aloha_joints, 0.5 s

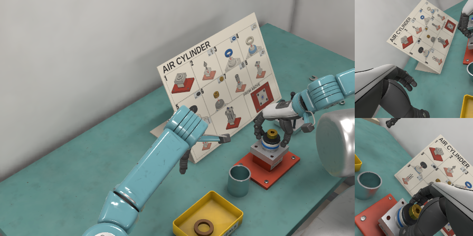R joints 136 42 -109 125 75 -60 66, 514 -102 103, 0 0 -100, 92 40 0, 52, tips 15 13 124, 25 81 126, 6 80 126. L joints 116 54 -72 120 79 -86 50, 526 189 172, 0 0 -100, -96 28 0, 57, tips 15 -10 124, 21 -83 126, 4 -83 125. Torso joints 151. Base. Camera -159 616 1005, 64 -40 -66, -52 -85 0
[2.019, 0.944, -1.253, 2.101, 1.382, -1.496, 0.872, 0.60, 0.015, -0.010, 0.124, 0.021, -0.083, 0.126, 0.004, -0.083, 0.125, 2.378, 0.729, -1.901, 2.174, 1.310, -1.048, 1.152, 0.54, 0.015, 0.013, 0.124, 0.025, 0.081, 0.126, 0.006, 0.080, 0.126, 0.151, 0.000, 0.000, 0.000]

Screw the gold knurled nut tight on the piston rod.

[2.020, 0.944, -1.253, 2.101, 1.382, -1.496, 0.872, 0.61, 0.015, -0.010, 0.124, 0.021, -0.083, 0.126, 0.004, -0.083, 0.125, 2.388, 0.730, -1.892, 2.168, 1.331, -1.055, 1.140, 0.57, 0.015, 0.012, 0.124, 0.024, 0.082, 0.126, 0.007, 0.082, 0.126, 0.151, 0.000, 0.000, 0.000]
